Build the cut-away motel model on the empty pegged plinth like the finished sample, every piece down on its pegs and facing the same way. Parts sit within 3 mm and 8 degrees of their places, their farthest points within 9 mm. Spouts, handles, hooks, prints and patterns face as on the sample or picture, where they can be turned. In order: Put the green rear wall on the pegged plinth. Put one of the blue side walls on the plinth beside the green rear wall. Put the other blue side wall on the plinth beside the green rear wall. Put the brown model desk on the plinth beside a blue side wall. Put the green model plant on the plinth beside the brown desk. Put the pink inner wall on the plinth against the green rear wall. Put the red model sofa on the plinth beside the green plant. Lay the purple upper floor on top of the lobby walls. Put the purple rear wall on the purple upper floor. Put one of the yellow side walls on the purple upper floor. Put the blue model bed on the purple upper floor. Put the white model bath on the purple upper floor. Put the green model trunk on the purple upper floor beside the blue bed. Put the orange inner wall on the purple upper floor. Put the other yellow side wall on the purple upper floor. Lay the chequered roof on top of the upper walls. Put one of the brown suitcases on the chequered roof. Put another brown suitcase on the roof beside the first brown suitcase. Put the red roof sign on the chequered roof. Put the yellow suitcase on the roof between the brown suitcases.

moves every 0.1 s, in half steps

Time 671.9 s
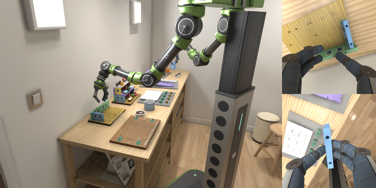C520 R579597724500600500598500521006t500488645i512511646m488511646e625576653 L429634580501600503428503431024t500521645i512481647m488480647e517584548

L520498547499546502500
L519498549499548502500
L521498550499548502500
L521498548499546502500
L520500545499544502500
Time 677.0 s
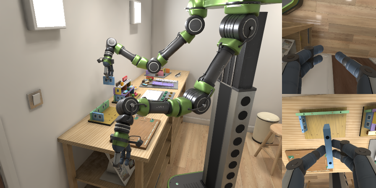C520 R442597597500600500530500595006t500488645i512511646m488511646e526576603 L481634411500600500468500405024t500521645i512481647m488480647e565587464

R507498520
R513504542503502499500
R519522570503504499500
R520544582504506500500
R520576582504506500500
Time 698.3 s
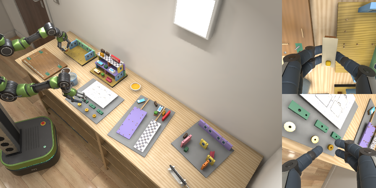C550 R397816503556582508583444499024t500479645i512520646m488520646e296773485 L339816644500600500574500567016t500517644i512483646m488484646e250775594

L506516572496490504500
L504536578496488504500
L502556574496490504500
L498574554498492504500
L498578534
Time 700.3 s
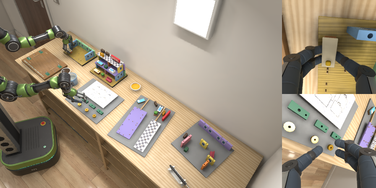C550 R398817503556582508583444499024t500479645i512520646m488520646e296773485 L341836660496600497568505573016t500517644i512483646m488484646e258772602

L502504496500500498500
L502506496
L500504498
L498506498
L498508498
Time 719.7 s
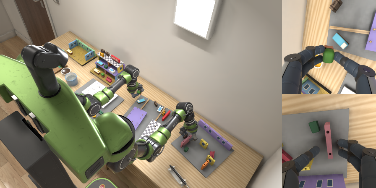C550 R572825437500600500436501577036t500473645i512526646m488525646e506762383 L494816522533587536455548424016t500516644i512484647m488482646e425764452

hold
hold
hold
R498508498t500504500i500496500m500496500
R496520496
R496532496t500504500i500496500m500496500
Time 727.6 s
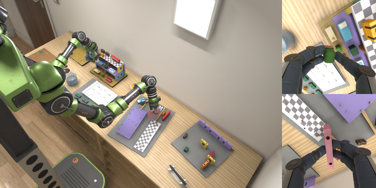C550 R520810477509599507469496595006t500488644i512511646m488511646e442764435 L407804595500600500597500525016t500518645i512485646m488483646e346765518

B499569501
B499566500
B500563500
B500558500
B500553500
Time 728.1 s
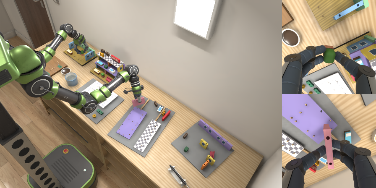C550 R492810502509599507469496595006t500488644i512511646m488511646e417764458 L379804620500600500597500526016t500518645i512485646m488483646e321765540

B500547500
R502500496502500500500 B499542500
B499535501
B500528500
B500521500
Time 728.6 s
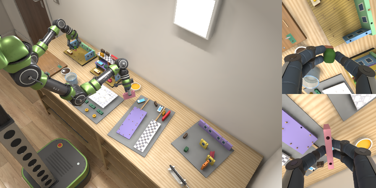C550 R476810516509599508469496595006t500488644i512511646m488511646e401764471 L363804633500600500597500526016t500518645i512485646m488483646e305765553

B500514500
B500507500
Lt500480491i500518492m500515494
hold
hold
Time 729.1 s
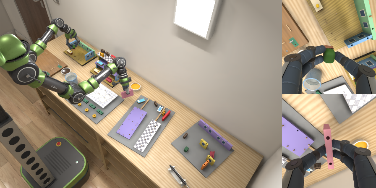C550 R474810518509599508469495595006t500488644i512511646m488511646e399764473 L361804636500600500597500526016t500517645i512485646m488483646e303765556

hold
Lt500479491i500520491m500517493
hold
hold
hold
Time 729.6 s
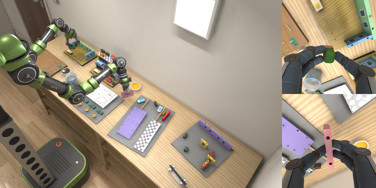C550 R474810518509599508469495595006t500488644i512511646m488511646e399764473 L361804636500600500597500526016t500517645i512485646m488483646e303765556

hold
L496498502502494500500
L492496510502486500500
L486498518504474498500
L482498524504466498500
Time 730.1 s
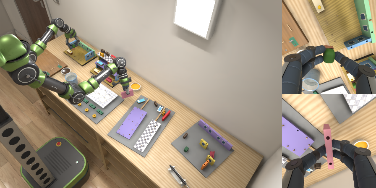C550 R474810518509599508469495595006t500488644i512511646m488511646e399764473 L360803637500600501595500532016t500517645i512485646m488483646e302765556

L480504530506458496500
L478508532508454496500
L478520534508452496500
L476534534508452496500
L478562534506454496500
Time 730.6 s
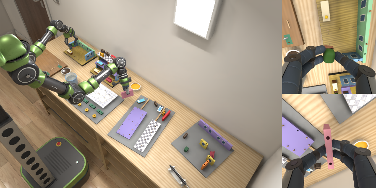C550 R474810518509599508469495595006t500488644i512511646m488511646e399764473 L356807644501600506579495561016t500517645i512485646m488483646e301766554

L478590530506458496500
L484608522504468496500
L488610514504478498500
L494594506
L496572500
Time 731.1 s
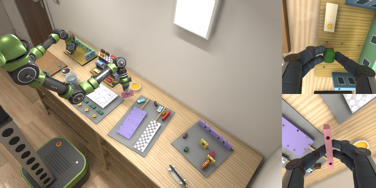C550 R474810518509599508469495595006t500488644i512511646m488511646e399764473 L353827649502600509564492577016t500517645i512485646m488483646e300766554

L498542498
hold
hold
hold
L496502498502498496500
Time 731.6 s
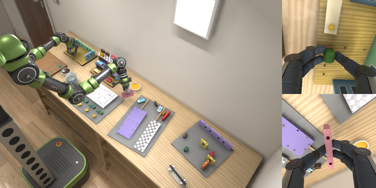C550 R474810518509599508469495595006t500488644i512511646m488511646e399764473 L353833649502600509563492577016t500517645i512485646m488483646e301766554

L496504498502498494500
L494506498502498494500
L496504498
L498506498
L500508498
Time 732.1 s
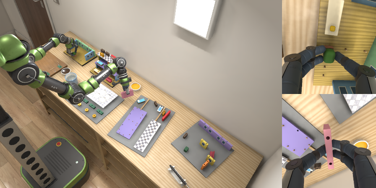C550 R474810518509599508469495595006t500488644i512511646m488511646e399764473 L352834649505599510562489577016t500517645i512485646m488483646e300767553

L500512498
L498514496
L498516496
L498514496
L498512496
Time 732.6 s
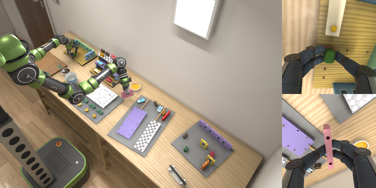C550 R474810518509599508469495595006t500488644i512511646m488511646e399764473 L352837649505599511562489577016t500517645i512485646m488483645e300767554

Rt500520490
Lt500478490
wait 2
R498482500504500496500 L498506498t500488495i500510496m500509497
R498462498508500490500 L498504498t500501500i500501500m500501500
R500436496514500482500 L500502500t500501500i500499500m500499500
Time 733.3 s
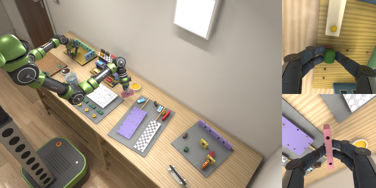C550 R474808518511599510469494595006t500488644i512511646m488511646e398765473 L352837649505599511562489577018t500518645i512484646m488483646e300766554

R502416494520500476500 L500500500t500502500i500498500m500498500
R506398490524500472500 L500496502t500503500i500496500m500496500
R510386486524500472500 L500492500t500506500i500493500m500494500
R522382478520500472500 L498476498i500493500m500494500
R534386472514502476500 L500454498m500497500
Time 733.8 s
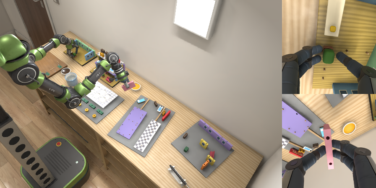C550 R476790517527593523467486593006t500488644i512511646m488511646e394768468 L352837650505599510562489577028t500523645i512478646m488477646e300766554

R550406462506502484500 L500424496502504500500i500498500
R560428456498502492500 L504402494502508500500m500500501
R560456458494500500500 L510394488504520500500
R550478464492500504500 L516400482504532500500
R532492476 L520424476506542500500t500501500
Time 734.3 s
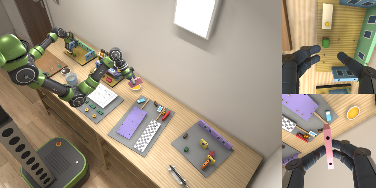C550 R488773509535591524467488593006t500488644i512511646m488511646e402764469 L354818648506599512569487571033t500525645i512475646m488475647e299768552

L522448474506546502500
L522470472506548502500
L522482474506548502500
L522490474508546500500
L522494474508546500500
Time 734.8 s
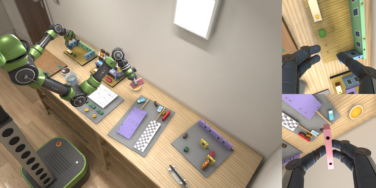C550 R490773507534591523467488594006t500488644i512511646m488511646e403764469 L359810643509599515589486543034t500526645i512475646m488475647e298768551

L522498474508546502500
L522498474508546502500
L522500474508546502500
L522498474510546502500
L522498474510546504500
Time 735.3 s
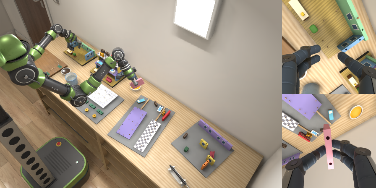C550 R490773507534591523467488594006t500488644i512511646m488511646e403764469 L364810638512598517598485513034t500526645i512475646m488475647e299768550

L522498474510546504500
L522500472510546504500
L522500472510546504500
L522498472510546504500
L522498474510546504500
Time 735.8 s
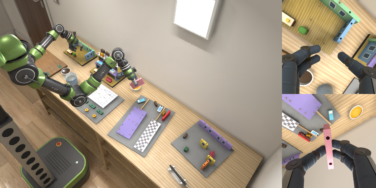C550 R490773507534591523467488594006t500488644i512511646m488511646e403764469 L369810632516597520596489475034t500526645i512475646m488475647e300768551

L520498474512546504500
L520500472512546504500
L520498472512546506500
L522498472512546506500
L522498474512544506500
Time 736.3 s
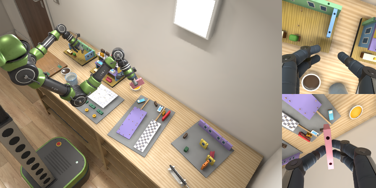C550 R490773507534591523467488594006t500488644i512511646m488511646e403764469 L374810627520595523583496444034t500526645i512475646m488475647e302767551

L520500474514544506500
L520500474514544506500
L520498472514544508500
L520498472514544508500
L520498472514544508500
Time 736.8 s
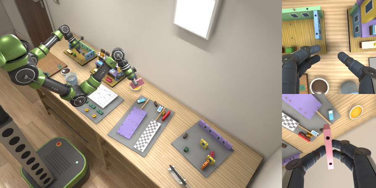C550 R490773507534591523467488594006t500488644i512511646m488511646e403764469 L379810621523594526560507420034t500526645i512475646m488475647e305766551

L520500474514544508500
L522498472514544508500
L520498472516544508500
L520498472516544508500
L520498472516544508500
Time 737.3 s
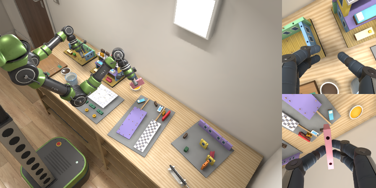C550 R490773507534591523467488594006t500488644i512511646m488511646e403764469 L384810616526592528531520407034t500526645i512475646m488475647e309766550

L520498474516544508500
L518500474516540508500
L516500476514536508500
L512500480512530508500
L508498486508524506500
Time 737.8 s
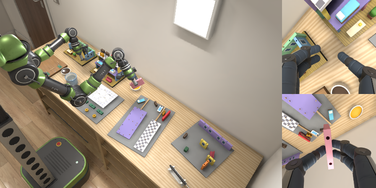C550 R490773507534591523467488594006t500488644i512511646m488511646e403764469 L388810611529591530502531405034t500526645i512475646m488475647e312765548

L504498490
hold
hold
hold
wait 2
B500503502
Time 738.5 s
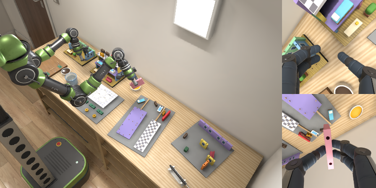C550 R490773507534591523467488594006t500488644i512511646m488511646e403764469 L389810610530591530496533406034t500526645i512475646m488475647e312765548

B501512508
B502526517
B503541526
L488502510500500498500 B504552533
B504560539
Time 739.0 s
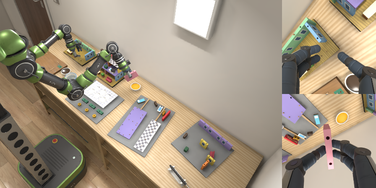C550 R480773524532591526462488592006t500488644i512511646m488511646e392764486 L373810622527591532501533406034t500526645i512475646m488475647e296765559

B504564542
Ri500479489m500478488 B503565542
B503562540
B503556537
B503547531
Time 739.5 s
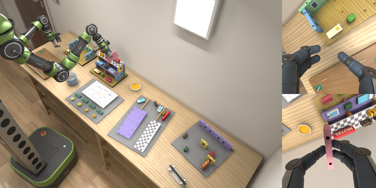C550 R441772575528591530448489585006t500488644i512511646m488511645e364764519 L320810655523590536516533407034t500526645i512475646m488475647e259765578

B503535523
B502522514
B501510507
B503510507
B507519514
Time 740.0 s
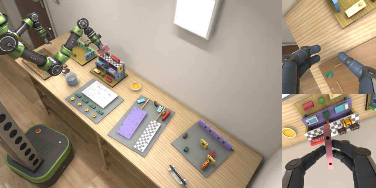C550 R427773590527591531444489582006t500488644i512511646m488511645e354764531 L303810663521590537521533408034t500526645i512475646m488475647e245765583

B512534523
B516547532
B519557538
B520562542
B520563542
